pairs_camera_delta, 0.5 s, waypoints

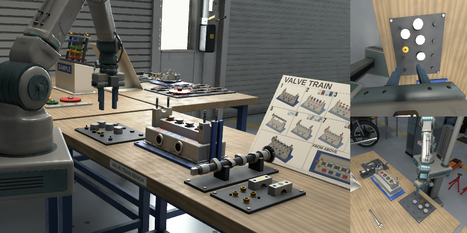R -243 -38 1574, -5 98 20, 78 -9 62, 42. Base. Camera 1244, 4 -98 -21

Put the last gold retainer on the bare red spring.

position x=-33 y=+56 z=+35 rotation rx=+0.2 ry=+0.0 rz=+0.1 | base forward=+0 left=+0 turn_left=+0.0
